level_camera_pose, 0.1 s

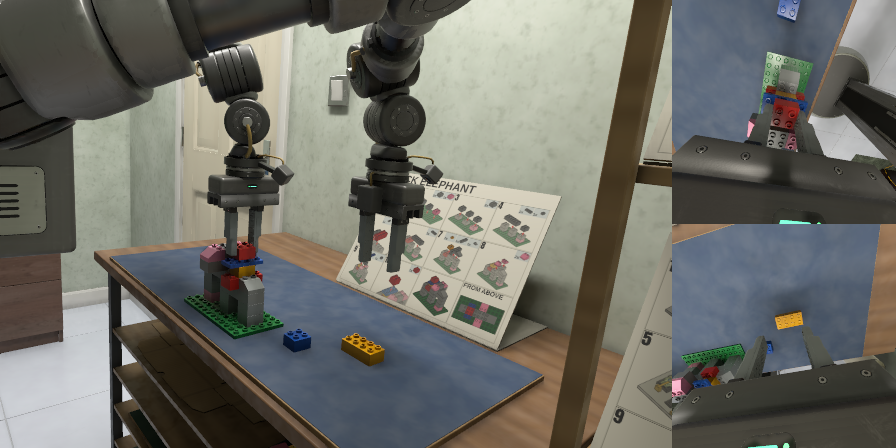R 81 185 687, 0 100 0, 66 1 -75, 50. L -144 204 768, 0 100 0, -75 0 -66, 31. Base. Camera 1127, 2 19 98, 100 -8 0
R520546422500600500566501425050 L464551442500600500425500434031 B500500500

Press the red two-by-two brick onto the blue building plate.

L464552442500600500425500434000
